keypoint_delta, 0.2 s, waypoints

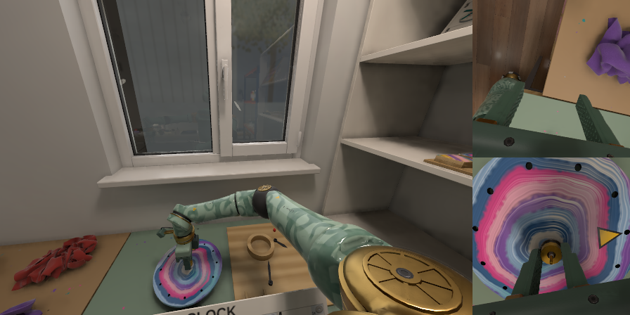R -180 575 421, 0 100 0, -13 0 99, 27. L -586 396 17, 0 100 -1, -17 1 99, 70. Base. Camera 639, 0 35 94, 100 0 0

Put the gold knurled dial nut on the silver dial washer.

R501501499483501512524501489 L501500500 B500500500
